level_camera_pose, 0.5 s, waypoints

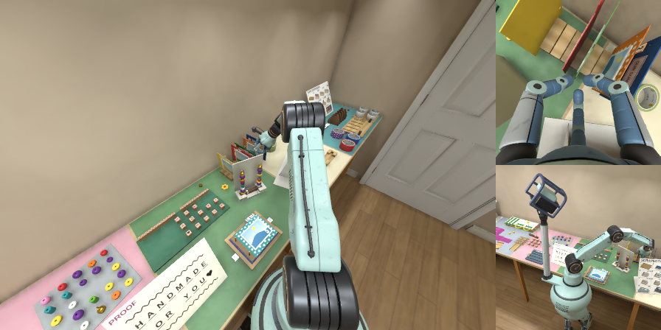R 54 576 765, -47 85 23, 62 13 78, 19, tips 0 -18 147, 15 9 147, -15 9 147. Base. Camera 741, 0 67 74, 100 0 0
R513644441453585523562513578019t500500500i500500500m500500500 B500500500

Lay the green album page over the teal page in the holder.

R506658446456586526561508579019t500500499
